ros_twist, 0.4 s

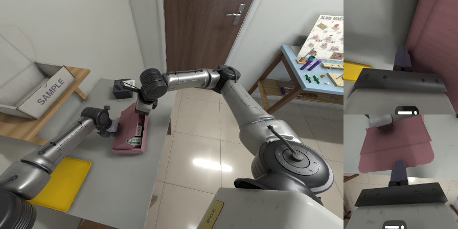R 493 -166 218, 36 32 -88, 66 -75 0, 0. L 594 -26 59, 0 -1 -100, -74 -67 0, 0. Base. Camera 205 -51 635, 34 -39 -85, -75 -66 0

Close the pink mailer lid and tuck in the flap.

right_twist: {linear: {x: -0.023, y: -0.021, z: -0.061}, angular: {x: 0.13, y: -0.15, z: 0.00}}
right_gripper: {position: 0.000}
left_twist: {linear: {x: 0.013, y: -0.046, z: -0.019}, angular: {x: 0.01, y: 0.01, z: -0.03}}
left_gripper: {position: 0.000}
cmd_vel: {linear: {x: 0.000, y: 0.000}, angular: {z: 0.000}}
